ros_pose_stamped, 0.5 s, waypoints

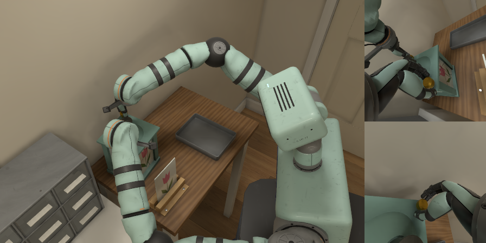R 664 -180 196, -1 1 -100, 60 -80 -1, 34, tips 12 16 105, 20 62 106, 6 63 105. L 578 -31 198, 0 0 -100, -36 93 0, 33, tips 13 -16 104, 20 -62 105, 5 -62 106. Base. Camera 282 552 990, 16 -67 -72, -97 -23 0
right_pose: {position: {x: 0.6636, y: -0.1797, z: 0.1963}, orientation: {x: -0.949, y: -0.314, z: 0.001, w: 0.007}}
right_gripper: {position: 0.0341}
right_thumb: {thumb_x: 0.0124, thumb_y: 0.0158, thumb_z: 0.1046}
right_index: {index_x: 0.0201, index_y: 0.0622, index_z: 0.1055}
right_middle: {middle_x: 0.0057, middle_y: 0.0627, middle_z: 0.1055}
left_pose: {position: {x: 0.5776, y: -0.0314, z: 0.1977}, orientation: {x: -0.182, y: 0.983, z: 0.002, w: 0.001}}
left_gripper: {position: 0.0331}
left_thumb: {thumb_x: 0.0130, thumb_y: -0.0165, thumb_z: 0.1044}
left_index: {index_x: 0.0198, index_y: -0.0619, index_z: 0.1052}
left_middle: {middle_x: 0.0051, middle_y: -0.0624, middle_z: 0.1055}
base: {forward: 0.0000, left: 0.0000, turn_left: 0.000}

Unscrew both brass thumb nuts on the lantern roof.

right_pose: {position: {x: 0.6646, y: -0.1783, z: 0.1983}, orientation: {x: -1.000, y: -0.028, z: 0.001, w: 0.002}}
right_gripper: {position: 0.0346}
right_thumb: {thumb_x: 0.0126, thumb_y: 0.0152, thumb_z: 0.1046}
right_index: {index_x: 0.0201, index_y: 0.0623, index_z: 0.1055}
right_middle: {middle_x: 0.0057, middle_y: 0.0625, middle_z: 0.1054}
left_pose: {position: {x: 0.5774, y: -0.0324, z: 0.1978}, orientation: {x: 0.110, y: 0.994, z: -0.003, w: 0.001}}
left_gripper: {position: 0.0341}
left_thumb: {thumb_x: 0.0131, thumb_y: -0.0165, thumb_z: 0.1044}
left_index: {index_x: 0.0198, index_y: -0.0617, index_z: 0.1051}
left_middle: {middle_x: 0.0056, middle_y: -0.0629, middle_z: 0.1055}
base: {forward: 0.0001, left: 0.0002, turn_left: 0.000}
